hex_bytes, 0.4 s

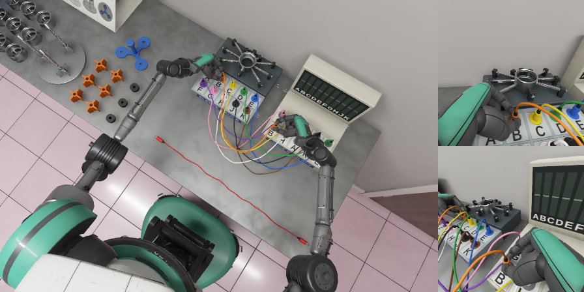R 208 979 290, -65 74 19, 27 -1 96, 0, tips 17 36 124, 17 58 126, 6 45 63, -11 43 56, -22 42 51. L 7 985 487, 61 75 -25, -42 4 -91, 1, tips 18 -35 124, 16 -57 125, 7 -45 63, -10 -43 56, -22 -42 51. Base. Camera 1877, 0 98 22, 100 0 0

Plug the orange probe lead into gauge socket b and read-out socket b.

8588047A8800800800FFD7DB69E88B7C395B8A08007E684B8097E384C8077DF84185F7F7794800800800FFF800800800800800800800800800800800800800800800800800800
